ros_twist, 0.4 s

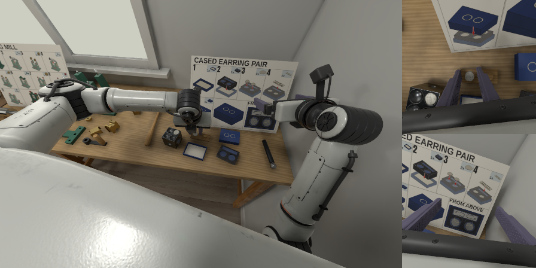R 579 -103 211, 84 22 -50, 32 -94 12, 128. L 484 173 29, 33 9 -94, 26 -97 0, 36. Base. Head 19 53. Camera 140 24 515, 56 20 -80, 33 -94 0

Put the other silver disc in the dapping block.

right_twist: {linear: {x: 0.000, y: 0.000, z: 0.000}, angular: {x: 0.00, y: 0.00, z: 0.00}}
right_gripper: {position: 0.128}
left_twist: {linear: {x: 0.000, y: 0.001, z: -0.001}, angular: {x: 0.00, y: 0.00, z: 0.00}}
left_gripper: {position: 0.033}
cmd_vel: {linear: {x: 0.000, y: 0.000}, angular: {z: 0.000}}
head: {pan: 0.00, tilt: 0.00}
